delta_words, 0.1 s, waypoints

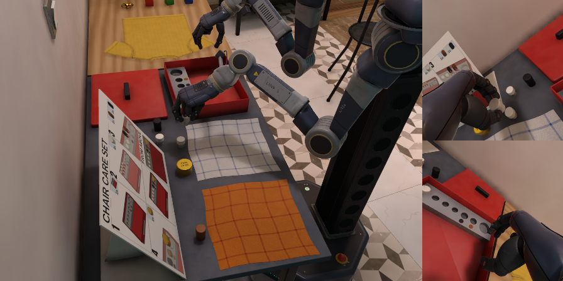R 10 706 1259, -10 99 -2, -97 -10 -20, 45, tips 15 17 124, 24 76 125, 6 77 125, -10 40 66, -21 39 59. L -54 740 890, -22 97 -6, 95 23 23, 19, tips 15 -28 125, 24 -62 126, 6 -62 125, -10 -41 57, -22 -41 52. Base. Camera 1633, 2 69 73, 100 -3 0

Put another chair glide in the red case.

R right 0 tipaway 0 open 1t499500500i500500500m500500500r499500500l500500500 L left 1 away 54 tipaway 0 close 15t502484496i499508498m500505498r500500500l500500500 B500500500
